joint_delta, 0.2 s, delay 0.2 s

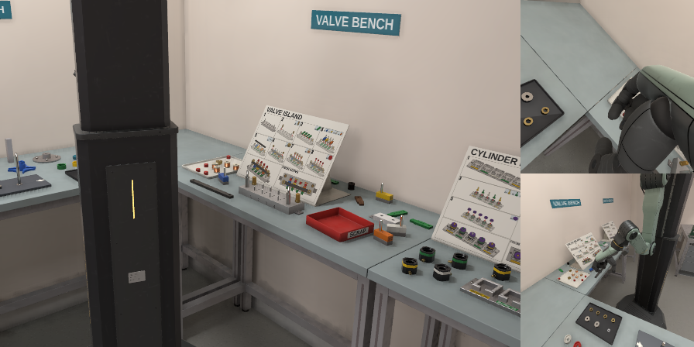R joints -7 -12 142 -33 -107 43, 403 -61 230, 0 0 -100, 59 -80 0, 17, tips 22 31 129, 23 82 130, 7 52 90, -13 49 80. Torso joints 759. Base. Camera -1535 208 666, 88 -37 -31, -38 -92 3

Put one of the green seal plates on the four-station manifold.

R500499502500500500501t500500499i500499500m500500499r500500500 B606500500
